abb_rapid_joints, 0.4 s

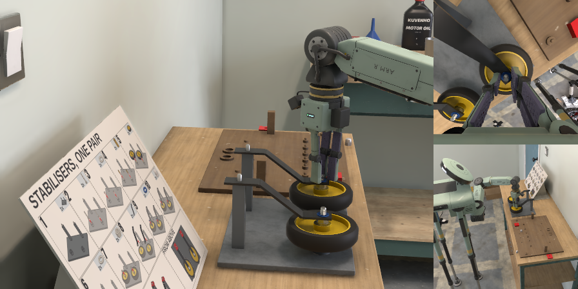R joints -81 106 70 117 66 100 6, 601 130 99, 0 0 -100, -73 -69 0, 21. Torso joints 580. Base. Camera 785 1391 551, 2 -95 -30, -100 -2 0
MoveAbsJ [-81.2,106.1,70.0,116.6,66.3,99.7,6.3], vmax, fine, tool0;
g_MoveTo 21.3;
Set_torso [580.1];
Set_base [0.0,0.0,0.0];

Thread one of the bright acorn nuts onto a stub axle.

MoveAbsJ [-81.1,106.6,69.4,116.0,65.6,100.2,6.4], vmax, fine, tool0;
g_MoveTo 33.4;
Set_base [-0.1,0.0,0.0];
